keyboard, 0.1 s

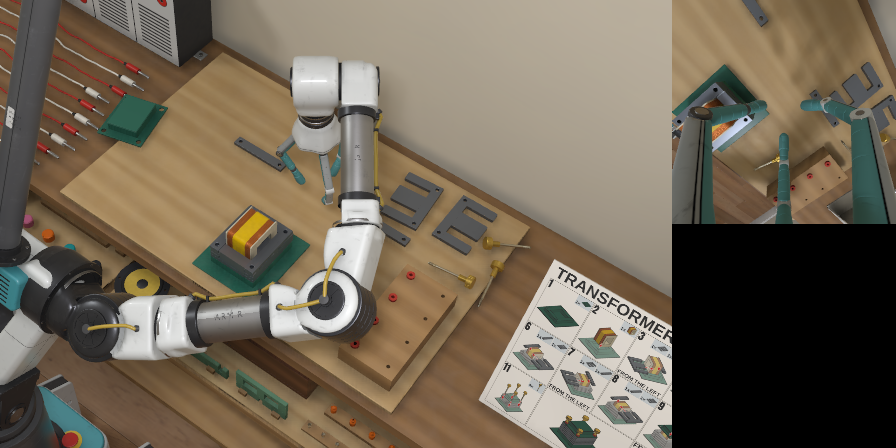R 58 1392 1121, 8 99 10, 97 -5 -24, 55, tips 0 -34 199, 29 17 200, -29 17 199. Base. Camera 2343, 5 80 59, 100 -6 0

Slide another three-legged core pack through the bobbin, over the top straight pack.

> d13 f1 w2 e7
